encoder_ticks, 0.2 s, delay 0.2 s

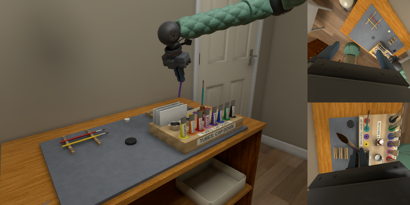R joints 65 72 -83 116 62 -99 150, 614 -520 231, -10 -41 -91, -97 25 -1, 7. L joints 106 20 -90 82 -76 97 -117, 840 -36 625, 0 0 -100, 0 -100 0, 110. Torso joints 873. Camera 327 302 403, 44 -84 -31, -89 -45 -3
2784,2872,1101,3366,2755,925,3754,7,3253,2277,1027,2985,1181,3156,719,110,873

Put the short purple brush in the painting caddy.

2737,2896,1051,3391,2624,871,3758,4,3252,2276,1027,2982,1181,3156,717,110,873
